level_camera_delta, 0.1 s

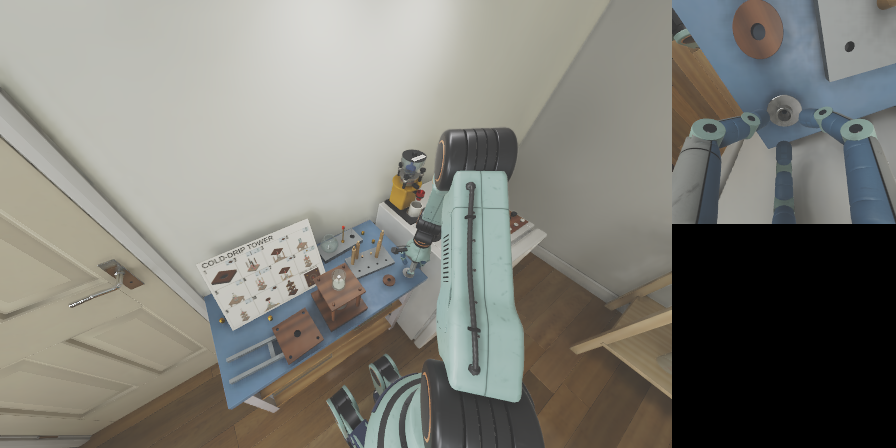R 295 755 485, -1 100 -1, 39 1 92, 35, tips 0 -25 147, 22 13 147, -22 13 147. Base. Camera 811, 0 73 69, 100 0 0

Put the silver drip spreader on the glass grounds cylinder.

R503503501501500500501t500499500i500500500m500500500 B500500500
